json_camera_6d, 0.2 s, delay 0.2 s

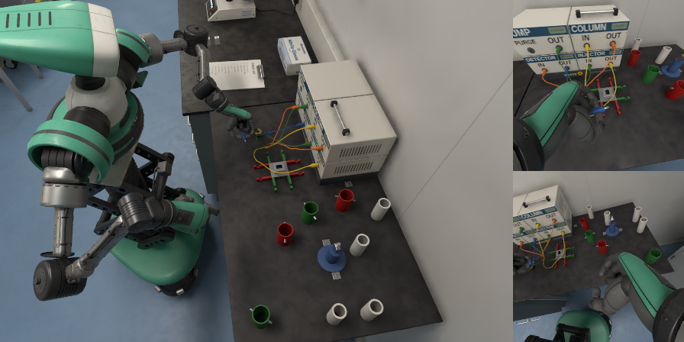R -151 83 859, -5 -13 99, 92 37 9, 14, tips 17 27 106, 17 67 108, 7 44 74, -10 40 66, -21 40 59. L -43 -106 1138, 11 92 37, -94 22 -26, 0, tips 17 -36 106, 19 -57 108, 7 -45 63, -10 -42 56, -22 -42 51. Base. Camera 1016, -1 -58 -82
{"right": {"position": [-0.151, 0.083, 0.859], "rotation": [0.379, -0.919, -0.107, 0.924, 0.370, 0.094], "gripper": 0.014, "thumb": [0.017, 0.027, 0.106], "index": [0.017, 0.067, 0.108], "middle": [0.007, 0.044, 0.074], "ring": [-0.010, 0.040, 0.066], "little": [-0.021, 0.040, 0.059]}, "left": {"position": [-0.043, -0.106, 1.138], "rotation": [0.317, 0.317, -0.894, -0.942, 0.216, -0.258], "gripper": 0.000, "thumb": [0.017, -0.036, 0.106], "index": [0.019, -0.057, 0.108], "middle": [0.007, -0.045, 0.063], "ring": [-0.010, -0.042, 0.056], "little": [-0.022, -0.042, 0.051]}, "base": [0.000, 0.000, 0.000]}

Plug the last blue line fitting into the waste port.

{"right": {"position": [-0.151, 0.083, 0.859], "rotation": [0.379, -0.919, -0.107, 0.924, 0.370, 0.094], "gripper": 0.014, "thumb": [0.017, 0.027, 0.106], "index": [0.017, 0.067, 0.107], "middle": [0.007, 0.044, 0.074], "ring": [-0.010, 0.040, 0.066], "little": [-0.021, 0.040, 0.059]}, "left": {"position": [0.000, -0.135, 1.136], "rotation": [0.567, 0.192, -0.801, -0.795, 0.383, -0.471], "gripper": 0.000, "thumb": [0.022, -0.062, 0.085], "index": [0.025, -0.031, 0.087], "middle": [0.007, -0.044, 0.063], "ring": [-0.010, -0.042, 0.056], "little": [-0.021, -0.041, 0.051]}, "base": [0.000, 0.000, 0.000]}
